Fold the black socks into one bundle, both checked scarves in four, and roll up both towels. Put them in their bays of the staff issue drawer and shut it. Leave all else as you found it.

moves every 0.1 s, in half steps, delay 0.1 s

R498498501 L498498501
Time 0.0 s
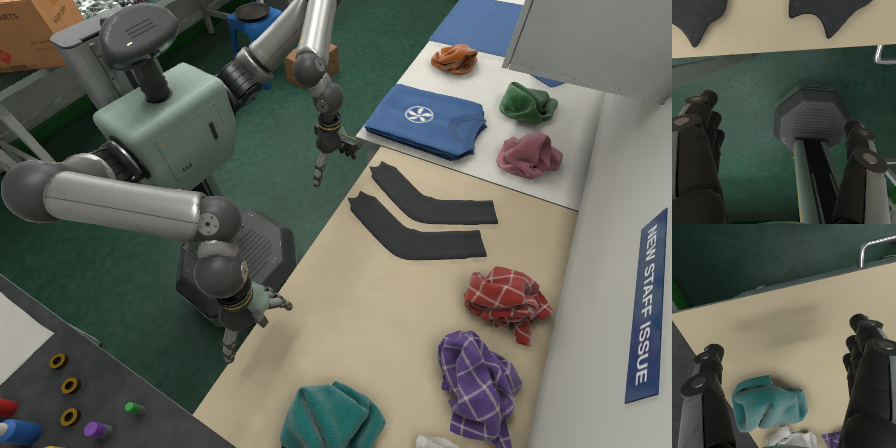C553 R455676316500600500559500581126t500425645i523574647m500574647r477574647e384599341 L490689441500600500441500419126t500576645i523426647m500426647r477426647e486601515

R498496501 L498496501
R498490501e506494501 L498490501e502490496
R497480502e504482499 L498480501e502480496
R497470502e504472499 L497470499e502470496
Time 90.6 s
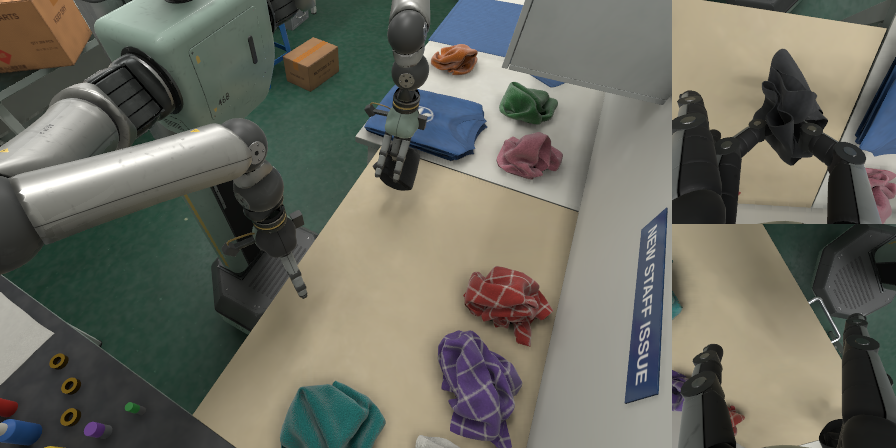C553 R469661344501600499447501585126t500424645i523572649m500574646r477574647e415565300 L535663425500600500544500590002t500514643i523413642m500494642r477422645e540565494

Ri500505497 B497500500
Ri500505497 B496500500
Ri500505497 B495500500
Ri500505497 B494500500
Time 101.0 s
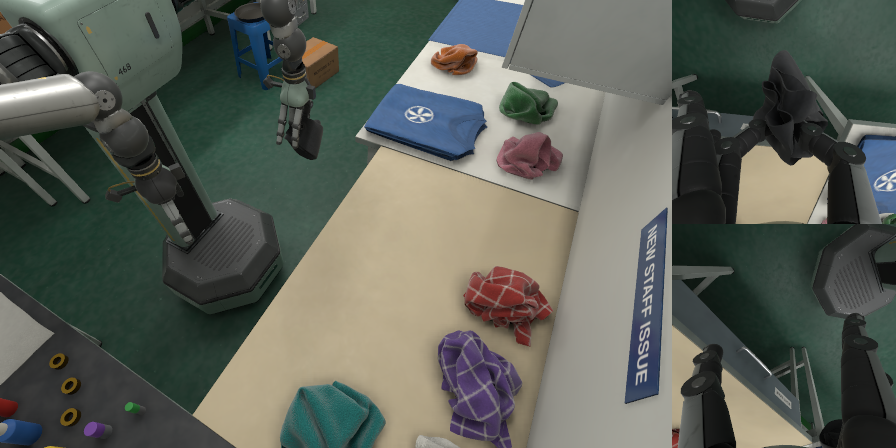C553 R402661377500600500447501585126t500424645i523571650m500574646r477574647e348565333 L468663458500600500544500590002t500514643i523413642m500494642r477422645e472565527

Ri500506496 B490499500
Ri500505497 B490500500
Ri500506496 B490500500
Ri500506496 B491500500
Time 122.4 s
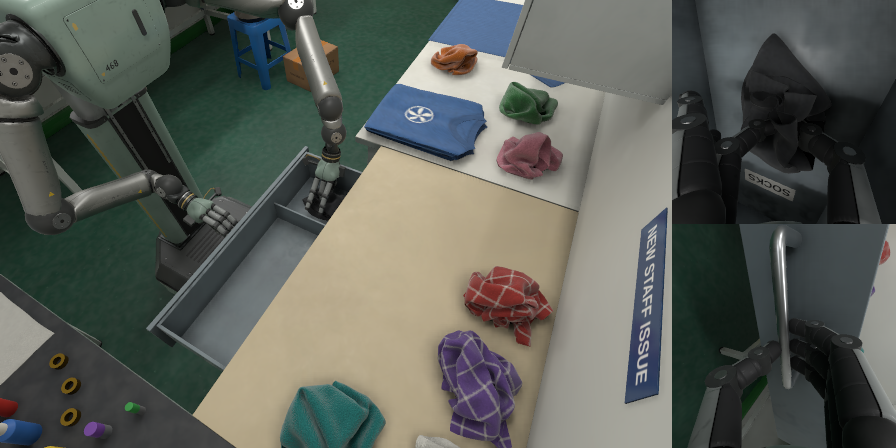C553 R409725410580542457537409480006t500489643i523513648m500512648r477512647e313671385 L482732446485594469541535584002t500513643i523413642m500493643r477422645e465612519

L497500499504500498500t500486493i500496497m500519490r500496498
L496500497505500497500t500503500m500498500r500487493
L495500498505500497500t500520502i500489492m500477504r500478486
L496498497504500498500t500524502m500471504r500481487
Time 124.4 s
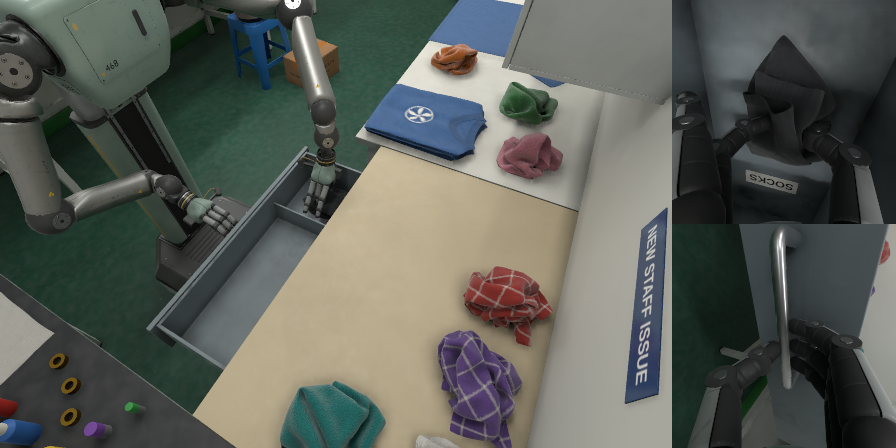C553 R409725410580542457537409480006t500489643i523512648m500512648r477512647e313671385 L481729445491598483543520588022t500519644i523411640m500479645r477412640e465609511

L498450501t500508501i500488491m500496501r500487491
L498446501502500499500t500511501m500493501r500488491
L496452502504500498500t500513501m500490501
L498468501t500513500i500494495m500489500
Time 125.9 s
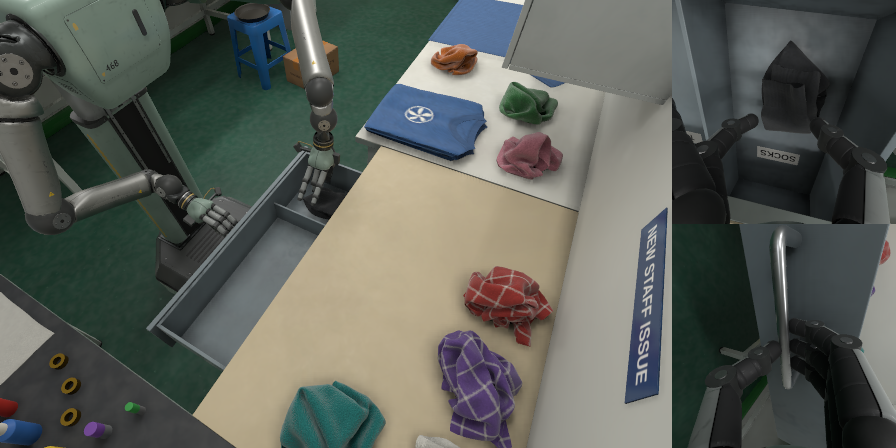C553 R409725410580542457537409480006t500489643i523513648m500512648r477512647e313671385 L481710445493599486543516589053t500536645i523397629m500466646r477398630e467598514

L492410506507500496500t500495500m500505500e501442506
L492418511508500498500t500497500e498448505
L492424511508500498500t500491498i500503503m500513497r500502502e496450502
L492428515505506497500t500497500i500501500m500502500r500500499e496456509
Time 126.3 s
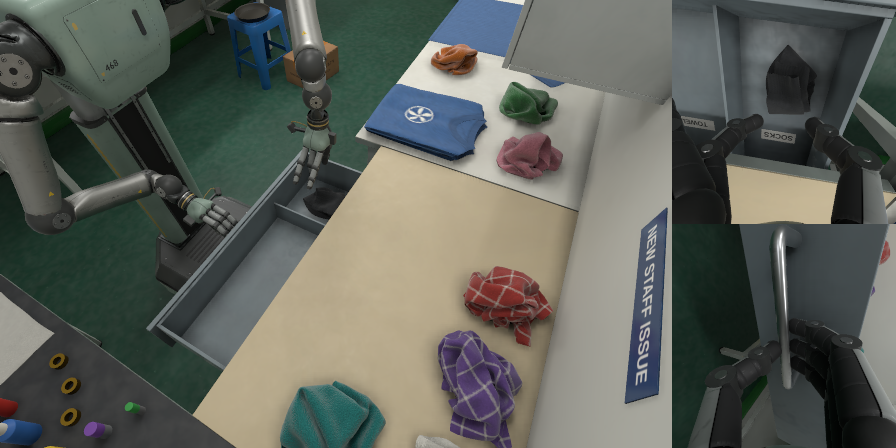C553 R409725410580541457537409480006t500489643i523513648m500512648r477512647e313671385 L479692447496599491543510590043t500532645i523397629m500471646r477398630e467585517

L494434519504512498500t500495500i500500499m500503500e496460518
L493438529504514498500t500499500i500499499m500501500e494462519
L494438535504514498500t500491498i500502502m500514496r500499499e493462526
L495440541504514498500t500499501i500499500m500500501r500496496e492462536
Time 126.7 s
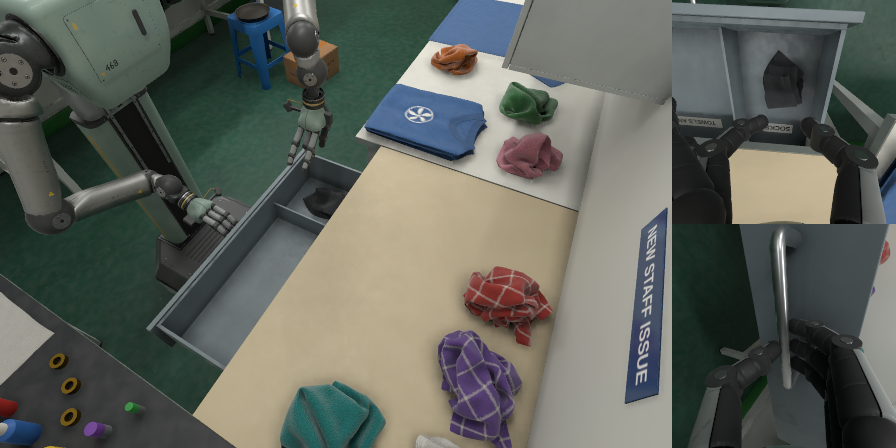C553 R409725410580542457537409480006t500489643i523513648m500512648r477512647e313670385 L478678451497600494551507586032t500527644i523398629m500477646r477402633e466575521

L497440549502514499500t500498500m500501501r500496496e490466541
L495444559502516499500t500501501m500494502r500497498e488468549
L496448565504516498500e485468553
L497450572504514498500r500496496
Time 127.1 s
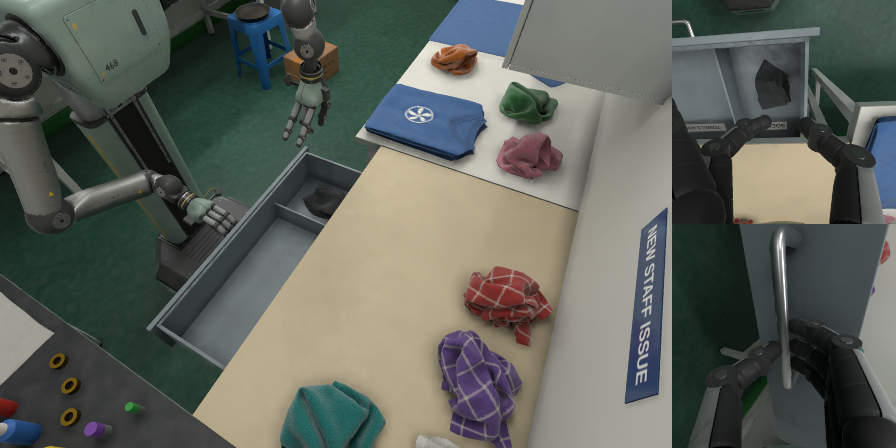C553 R409725410580542457537409480006t500489643i523513648m500512648r477512647e313670385 L478666463498600496561504579028t500524645i523397629m500479646r477401632e464567532

L498452573504514498500
L499456580504514498500
L500462586504514500500
L498466591504514500500
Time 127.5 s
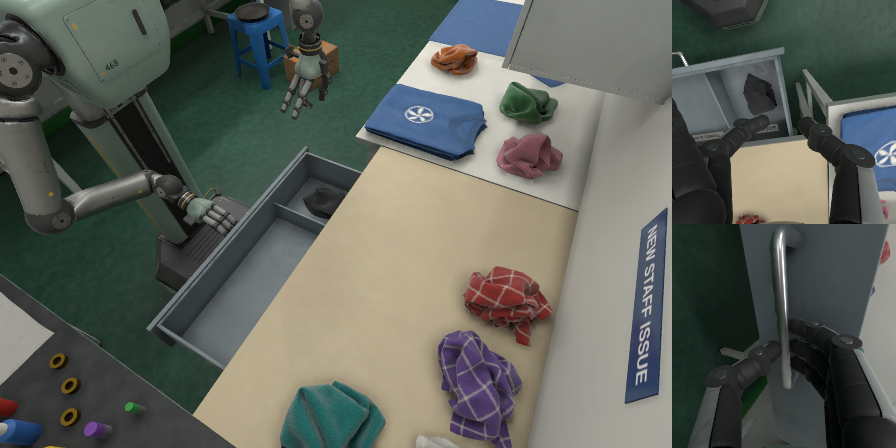C553 R409725410580542457537409480006t500489643i523513648m500512648r477512647e313670385 L478656479499600498569502572030t500525645i523397629m500477646r477398629e459562547

L496470588502512499500e468496569
L497482554502508499500
L497492520
hold
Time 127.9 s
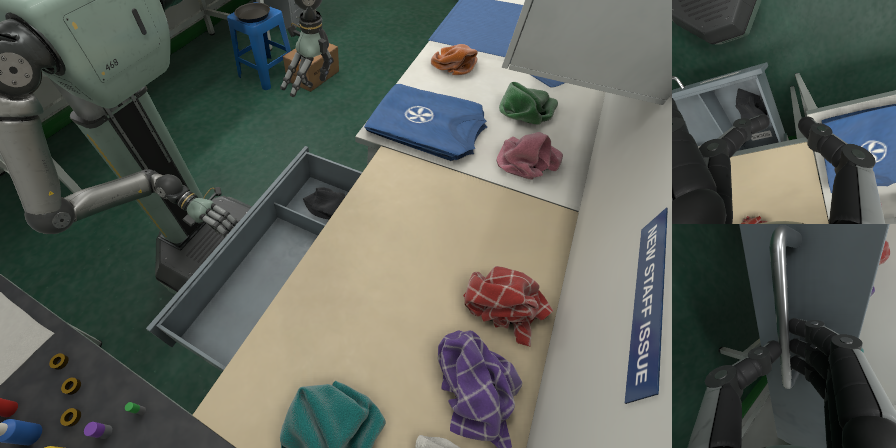C553 R409725410580541456537409481006t500489643i523513648m500512648r477512647e313670385 L478651494500600499574500567030t500525645i523397629m500477646r477398629e453561561

hold
hold
R516502496e495500503
R544502481e494502505
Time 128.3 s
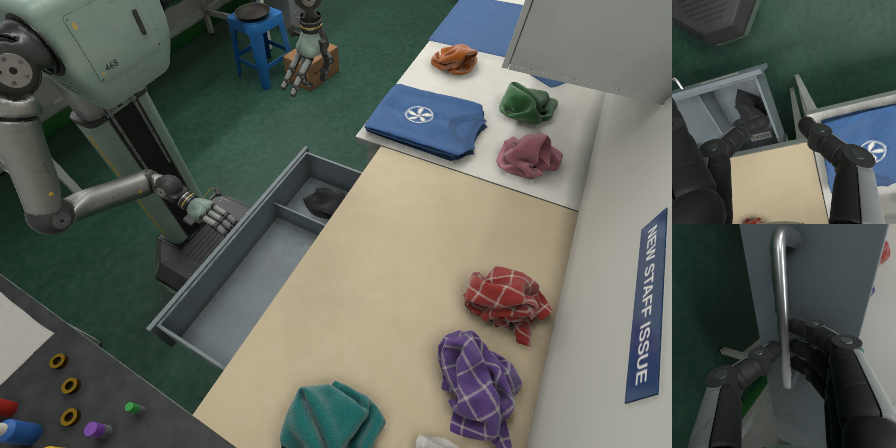C553 R410725410580542457537409480006t500489643i523512648m500512648r477512647e313670385 L478651494500600500574500567030t500525645i523397629m500477646r477398629e453561561

R566500467e506504503
R573494462m500491496r500491496
R566492463i500497500r500497500
R572492460m500493498
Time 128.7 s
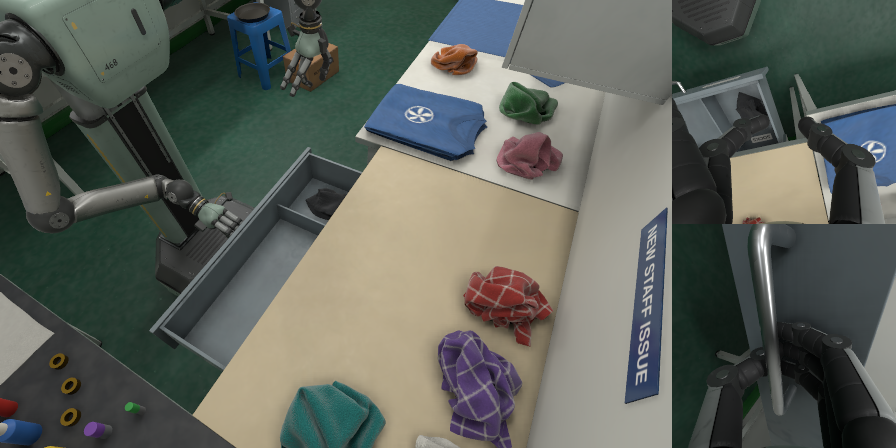C553 R421726405580543457538410480000t500492642i523497641m500503643r477497641e314671386 L478651494500600500574500567030t500525645i523397629m500477646r477398629e453561561

R570492461
R569492459t500516492i500499500m500492498
R565492461e542494485
R562492463t500517491e542494485
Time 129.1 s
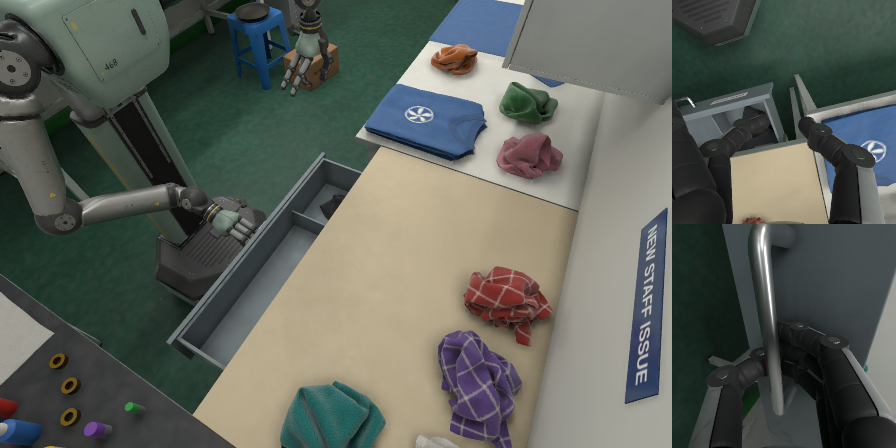C553 R434726398580543458538410481000t500492642i523496642m500504643r477496642e320671383 L478651494500600500574500567030t500525645i523397629m500477646r477398629e453561560

R558492465e539494488
R557492466
R555492467
R553492468
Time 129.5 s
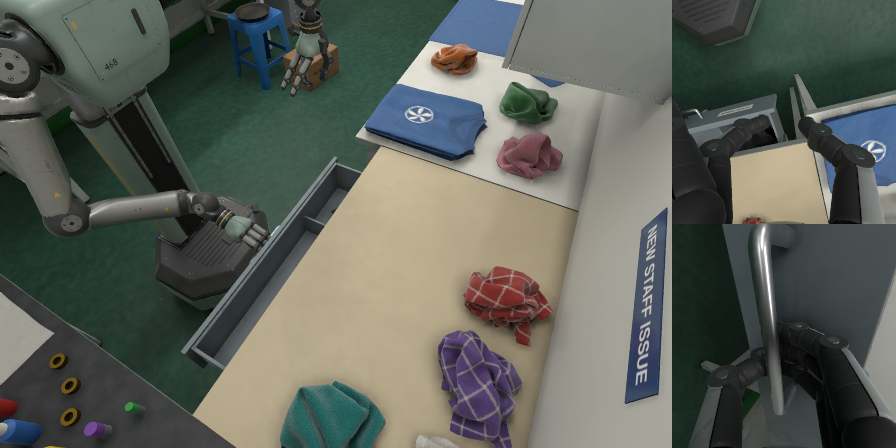C553 R444726393580543458538409481000t500492642i523496642m500503643r477496642e327670382 L478651494500600500574500567030t500525645i523397629m500477646r477398629e453561561

R549492469
R546492471
R541492471
R538492473500502500500
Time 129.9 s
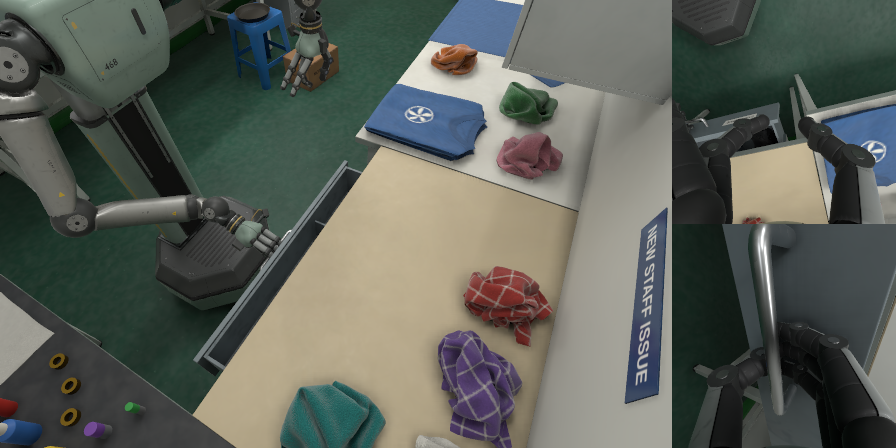C553 R452726389580543458538409481000t500492642i523496642m500503644r477496642e332669381 L478651494500600500574500567030t500525645i523397629m500477646r477398629e453561561

R536492474
R534492475e529494494
R533492476e526494493
R531492477e522494495
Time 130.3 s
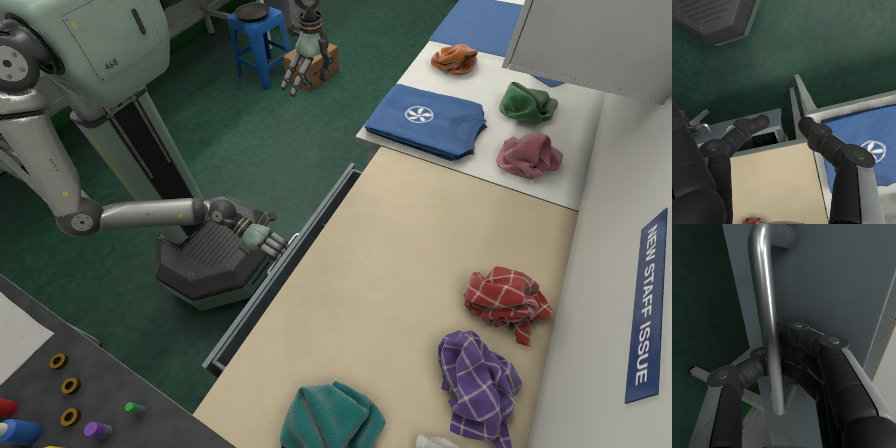C553 R458726386580543458538410481000t500492642i523496642m500503644r477496642e336669381 L478651494500600500574500567030t500525645i523397629m500477646r477398629e453561561

R527492479
R527492479
R526492480
R526492480
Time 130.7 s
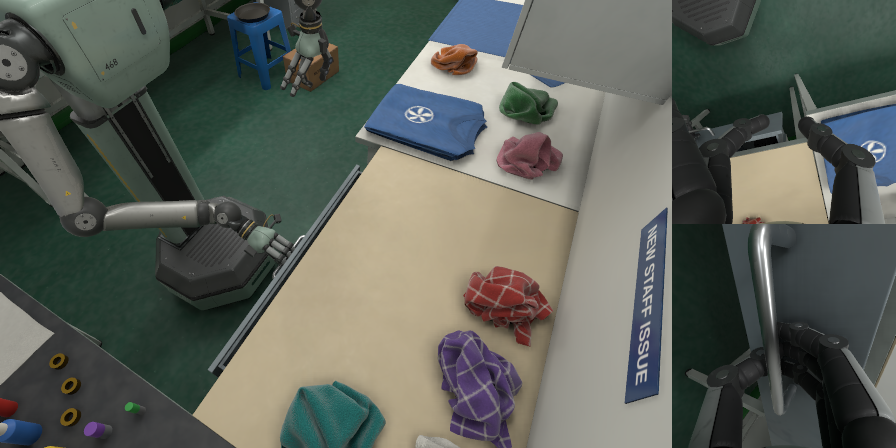C553 R462726384580543458538410481000t500492642i523496642m500503644r477496642e339668381 L478651494500600500574500567030t500525645i523397629m500477646r477398629e453561561

R522492482
R520492483
R518492484
R517492484
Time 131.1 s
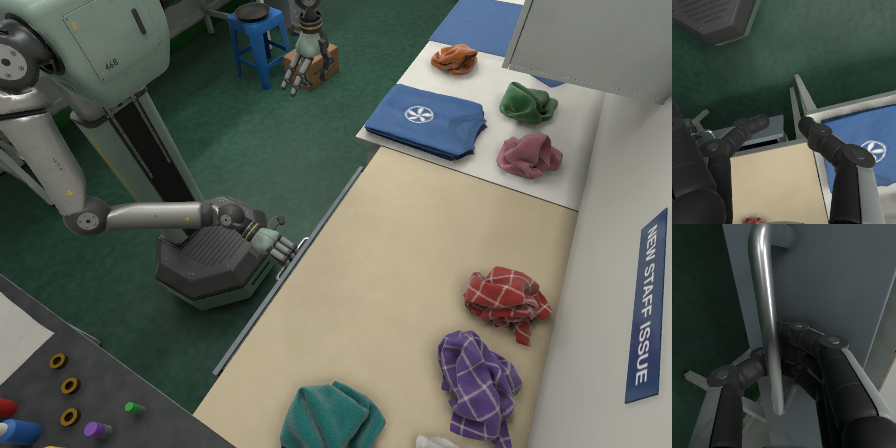C553 R465726382580543458538410481000t500492642i523496642m500503644r477496642e341668381 L478651494500600500574500567030t500525645i523397629m500477646r477398629e453561561

hold
hold
hold
R513492486
R518492484
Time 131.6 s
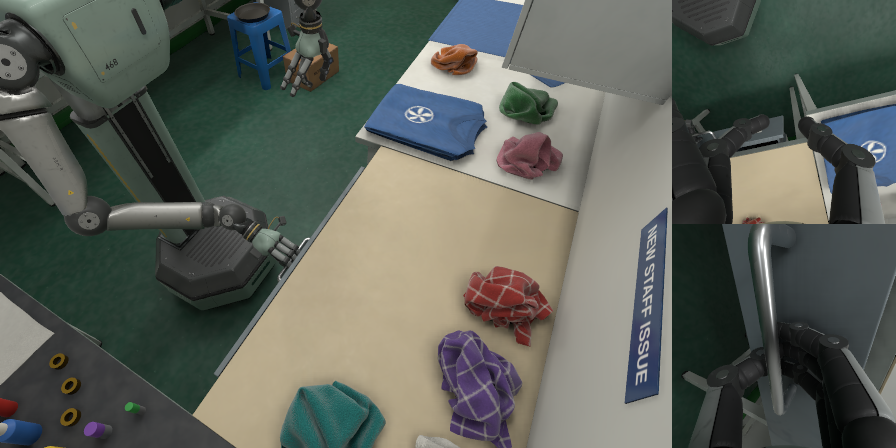C553 R465726382580543458538410481000t500492642i523496642m500503644r477496642e342668381 L478651494500600500574500567030t500525645i523397629m500477646r477398629e453561561

R522492482
R522492482
R522492482
R520492483
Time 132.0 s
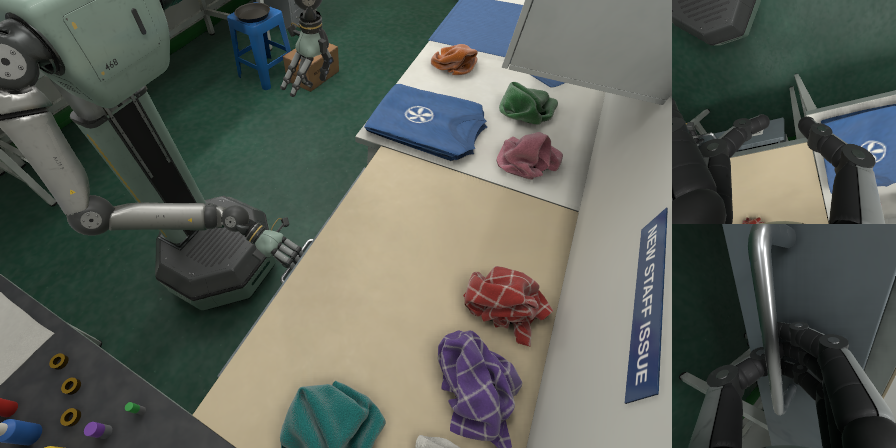C553 R468726380580543458538410481000t500492642i523496642m500503644r477496642e343668382 L478651494500600500574500567030t500525645i523397629m500477646r477398629e453561561

R520492483
R520492483
R517492484
hold
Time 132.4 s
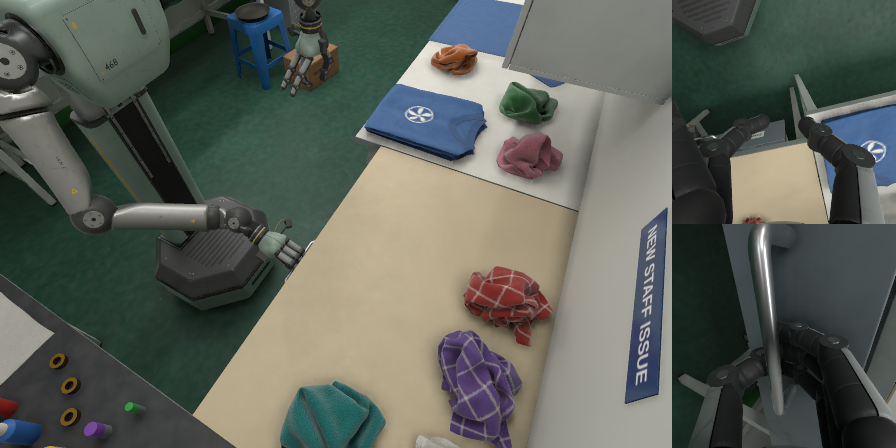C553 R470726379580543458538410481000t500492642i523496642m500504644r477496642e345668382 L478651494500600500574500567030t500525645i523397629m500477646r477398629e453561561

hold
hold
R513492486
R517492484
R518492484
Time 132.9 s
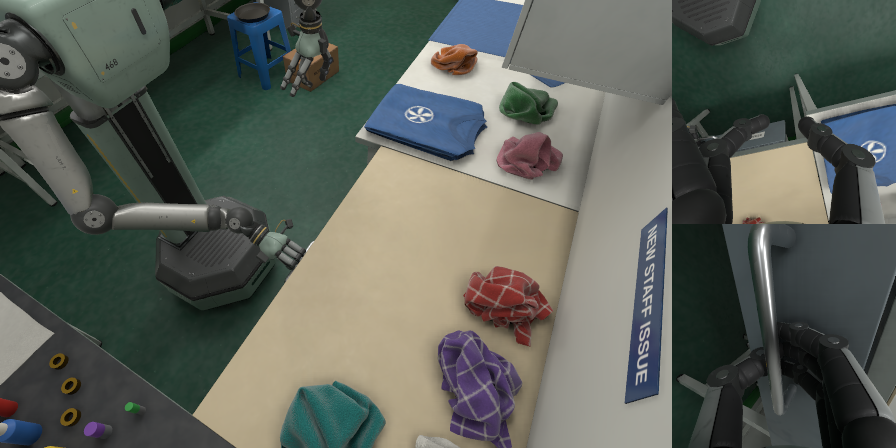C553 R471726379580543458538410481000t500492642i523496642m500503644r477496642e346667382 L478651494500600500574500567030t500525645i523397629m500477646r477398629e453561561

R518492484
R518492484
R517492484
R513492486
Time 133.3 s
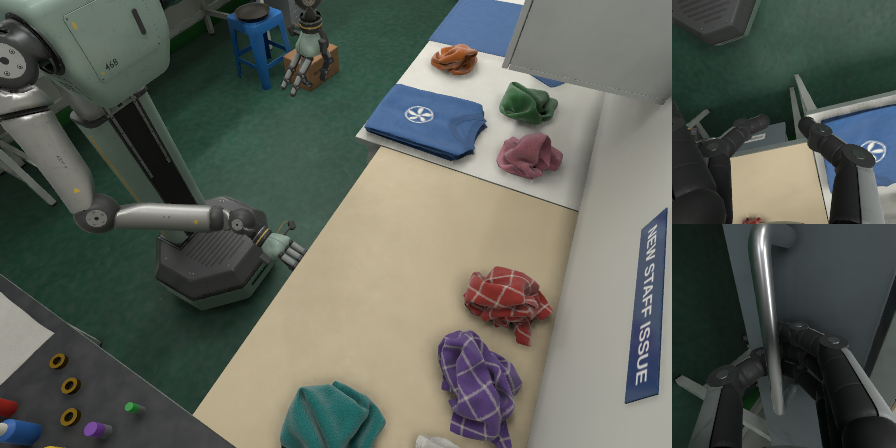C553 R473726378580543458538410481000t500492642i523496642m500503643r477496642e347667383 L478651494500600500574500567030t500525645i523397629m500477646r477398629e453561561

Rr500499500
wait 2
Rt500514493i500503501m500495499r500503501
R511492490t500500499i500514504m500507502r500515504
R509492491t500484503i500527505m500515503r500527505
R506492495t500479503i500523503m500521503r500523503
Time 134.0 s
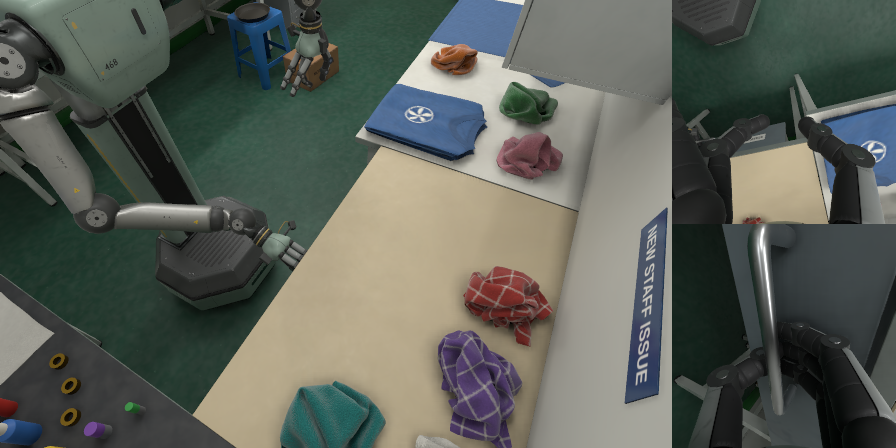C553 R473726378580543458538410481000t500491642i523499643m500503643r477499643e347667383 L478651494500600500574500567030t500525645i523397629m500477646r477398629e453561561

R503490496i500522503m500523503r500522503
R501488497i500522504m500523504r500522504e505496493
R499490498i500526503m500526503r500526503
R497490499i500525503m500525503r500525503
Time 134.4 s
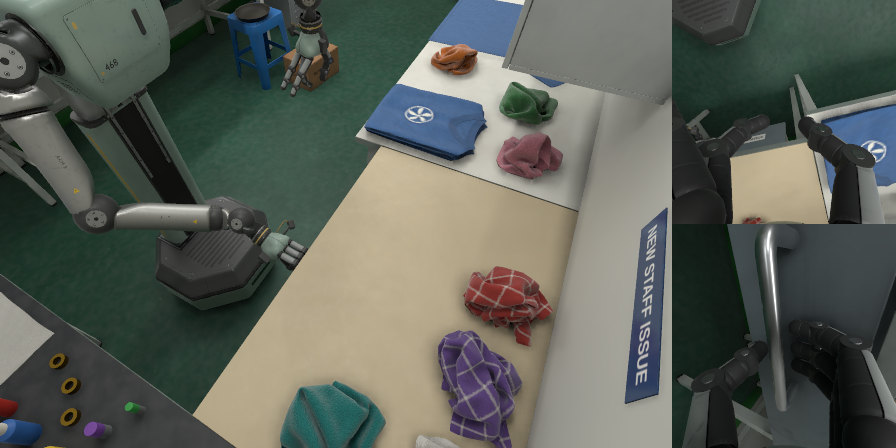C553 R472726379580543458539410481026t500473645i523516644m500516644r477516644e347667382 L478651494500600500574500567030t500525645i523397629m500477646r477398629e453561561

R494490501i500523502m500523503r500523502
R491490500i500518502r500518502
R480486506m500513502
R466484513i500508502m500508502r500508502
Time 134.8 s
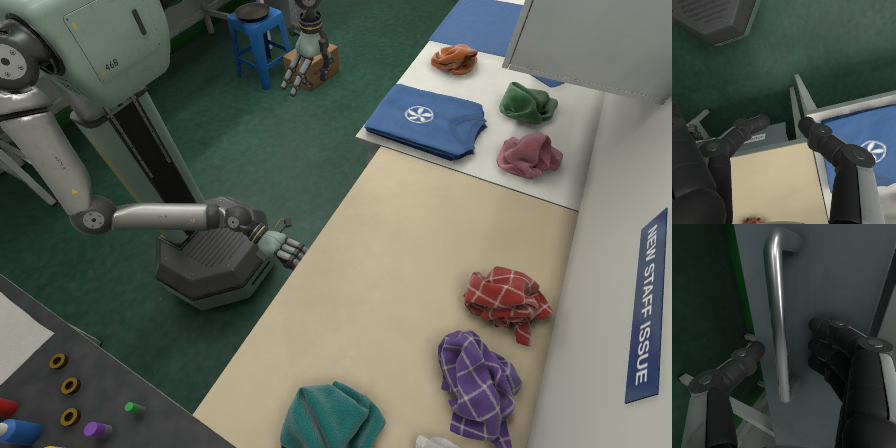C553 R469725380580543458538410481047t500470645i523535646m500535646r477535646e345668382 L478651494500600500574500567030t500525645i523397629m500477646r477398629e453561561

R448484525i500496501m500496501r500495501 L497498499
R437478531i500488500m500488500r500487500
R437474531i500487499m500487499r500487499e461498486
R445472524500498500500i500490499m500491499r500491499
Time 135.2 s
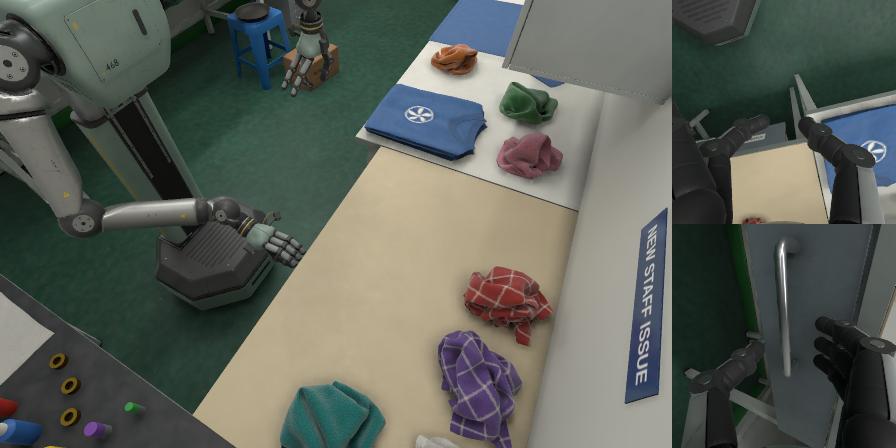C553 R460722385580543458538410480049t500470645i523538648m500538648r477537648e337668380 L478651494500600500574500567030t500525645i523397629m500477646r477398629e453561561

R453474518498488505500m500495499
R459474512497478511500
R463472508499474514500
R463470506499472516500
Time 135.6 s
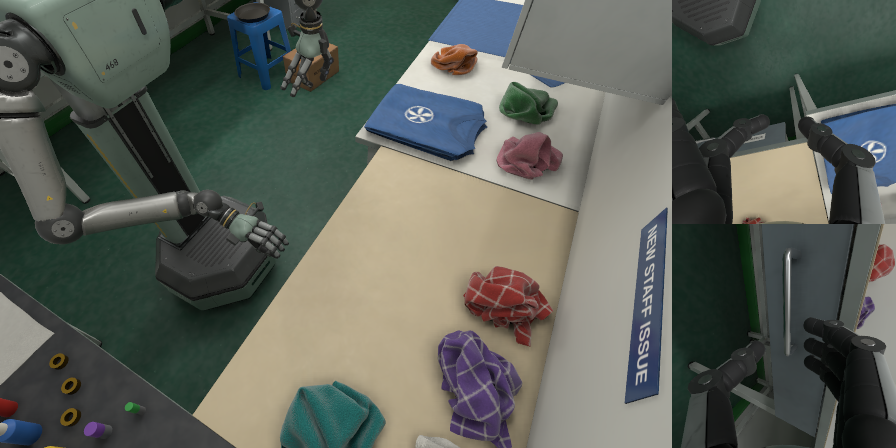C553 R449716389581546464543411485041t500470645i523528647m500529647r477529647e328665372 L478651494500600500574500567030t500525645i523397629m500477646r477398629e453561561

R463470503499470514500e464444431
R464470501499470514500
R467468497499472514500
R466466495498472517500
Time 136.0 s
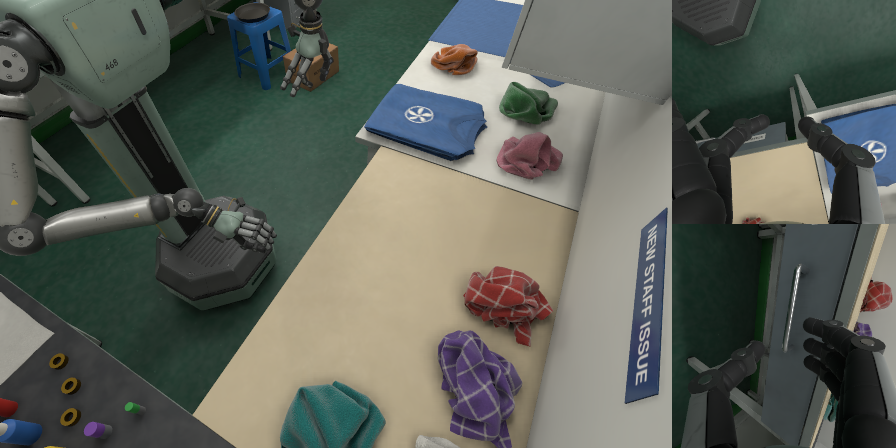C553 R441710390581555481555417496040t500470645i523528647m500528647r477529647e320654358 L478651494500600500574500567030t500525645i523397629m500477646r477398629e453561561

R467466493498472517500
R467466493499470514500
R467466493499470514500
R468466490499472516500
